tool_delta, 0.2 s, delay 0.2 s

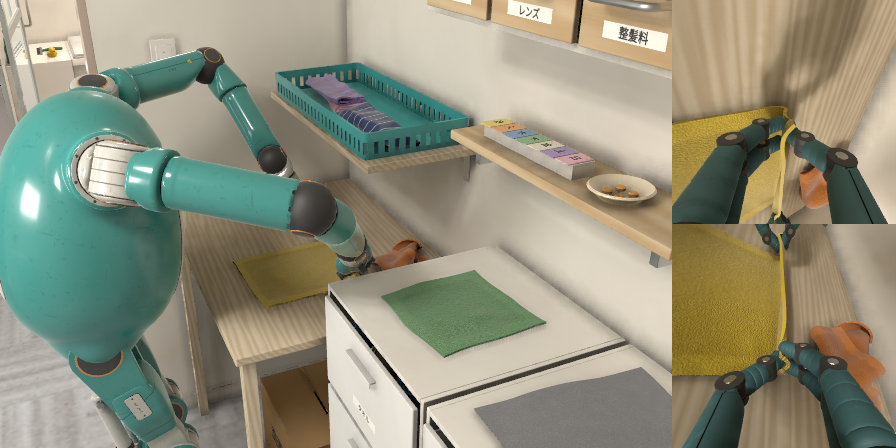R 26 824 1462, 6 66 75, 81 -47 35, 0, tips 0 -6 146, 12 2 147, -12 6 147. L -60 823 1667, 49 87 2, 81 -47 35, 0, tips 0 9 146, 12 -6 148, -12 -5 147. Base. Camera 868, -1 43 90, 100 3 0

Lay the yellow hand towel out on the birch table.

R499482501497500497501t500518490i500487493m500487493 L500482501496499500500t500482491i500516493m500515493 B500500500
